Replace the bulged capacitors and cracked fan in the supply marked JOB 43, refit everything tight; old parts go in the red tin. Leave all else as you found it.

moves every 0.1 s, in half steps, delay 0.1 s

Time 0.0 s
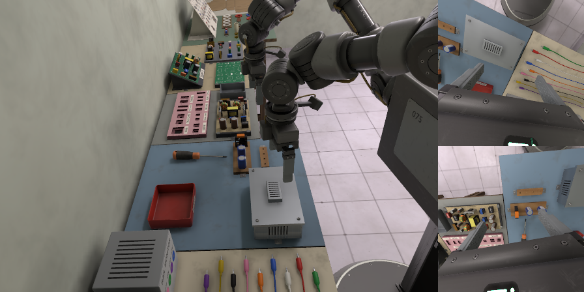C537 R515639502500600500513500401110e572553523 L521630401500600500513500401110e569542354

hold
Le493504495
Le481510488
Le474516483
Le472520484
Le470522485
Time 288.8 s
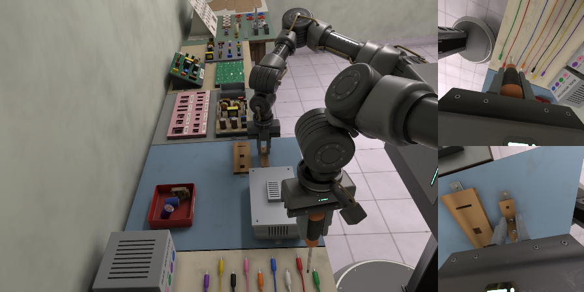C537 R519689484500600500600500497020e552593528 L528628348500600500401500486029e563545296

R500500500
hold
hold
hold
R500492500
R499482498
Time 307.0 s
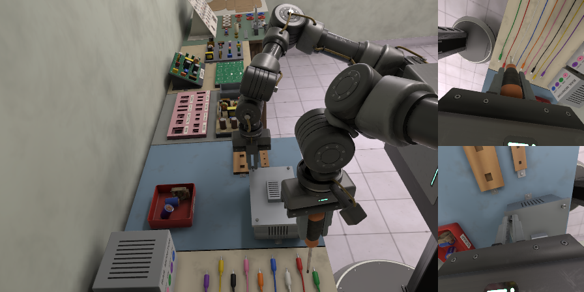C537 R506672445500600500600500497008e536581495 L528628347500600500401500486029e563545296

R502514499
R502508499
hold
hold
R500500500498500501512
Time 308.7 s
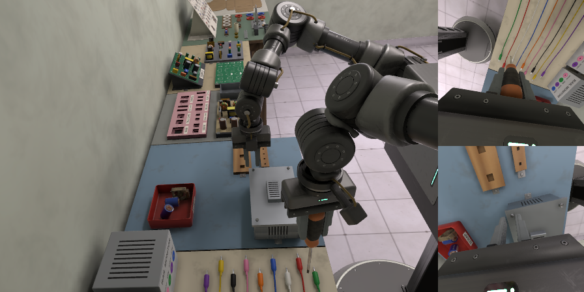C537 R506667446500600499600500497020e538578496 L528628347500600500401500486029e563545296

R474438519e519458496
R465434527500496500500e524446489
R457446534501492502500e519454485
R440466548501486502500e506476483
R427486558500478500500e494498481
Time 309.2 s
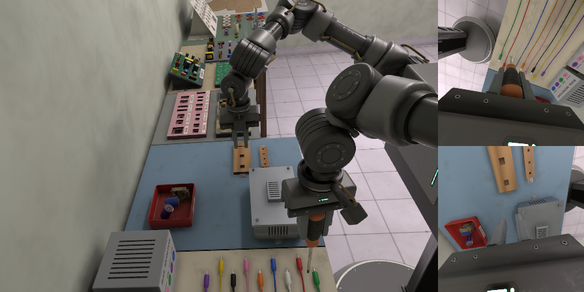C537 R495653454499600500600501503020e542568493 L528627347500600500401500486029e563545296

R422496561500474500500e483514478
R429500557501476502500
R447502544501482502500
R466500529501488502500
R484500512
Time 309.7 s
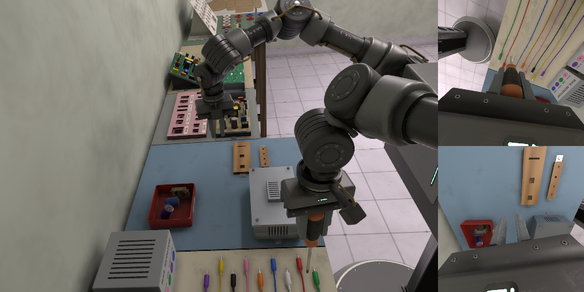C537 R479652467500600499598500521020e539571488 L528628348500600500401500486029e563545296

hold
hold
hold
B500500499
B500500490
B500500473
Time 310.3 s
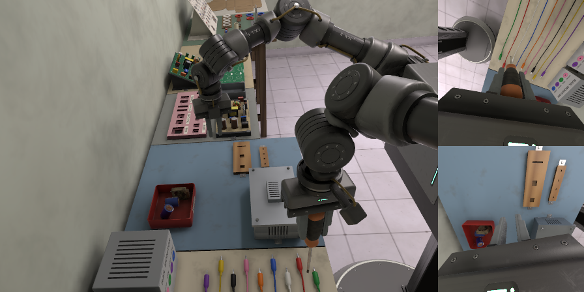C537 R479652468499600500598501521020e539572488 L527628348500600500401500487029e562545296

R501500506 B500500454
L500498507 B500500443
B500500439
B500500445
B500500457
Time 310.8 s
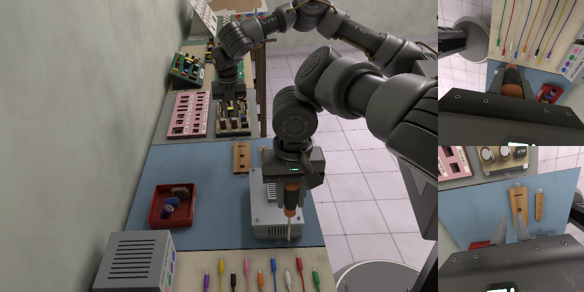C537 R496653499499600500600501501020e559572505 L519627371500600499400500507029e543545313

B500500475
hold
R497500495 L500500496
hold
hold
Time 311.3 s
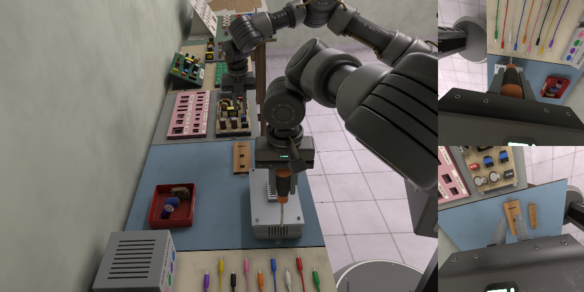C537 R500652504499600500600501497020e563572508 L518628375500600500401500511029e540545317

hold
hold
L497502511
L493504525501496502500
L486508547501476502500
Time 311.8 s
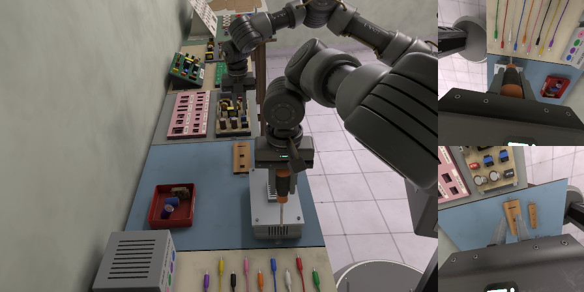C537 R500652503499600500600501497020e563572508 L518628378500600500401500510029e539545319

L481510567500452500500
L476512578500440500500
L475514581500440500500
L479518572501440502500e476514571
L483520558503438501500e480516558
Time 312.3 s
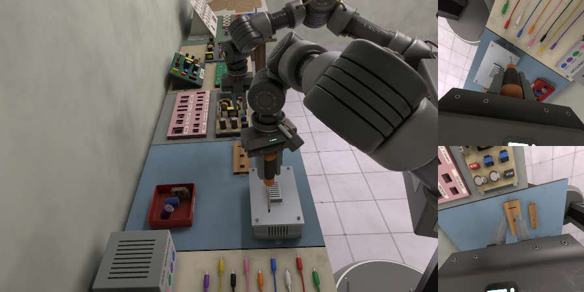C537 R500653504499600500600501497020e563572508 L512632396500600499408500462029e532548337

L487520542503438501500
L491516528500444500500
L496508514500464500500
L500502504
hold
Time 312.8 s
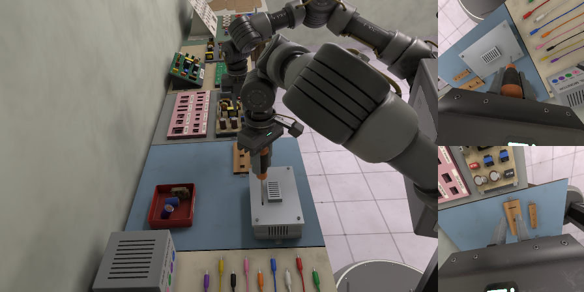C537 R500653504499600500600501497020e563572508 L510635403500600500429500430029e528552344

hold
hold
hold
hold
L495500491
L489500481
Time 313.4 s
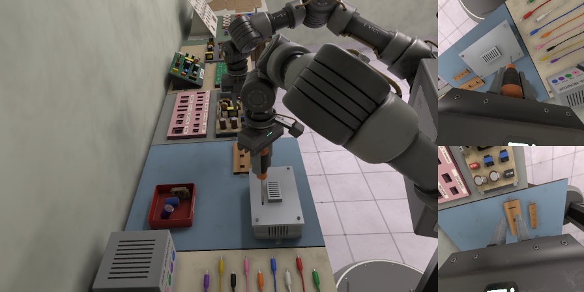C537 R500653504499600500600501497020e563572508 L509635403500600500429500430029e528552343

L481502467500496500500
L475504461500492500500
L481512472500492500500
L492518486500492500500
L498520497500492500500
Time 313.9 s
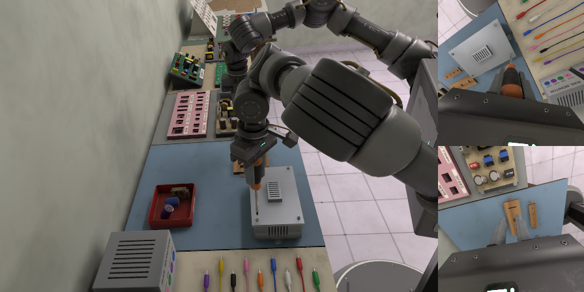C537 R500652503499600500600501497020e563572508 L505638395500600500433500426029e526554338

L500518500500492500500
L500516500e498504504
L500514500
hold
L500508500
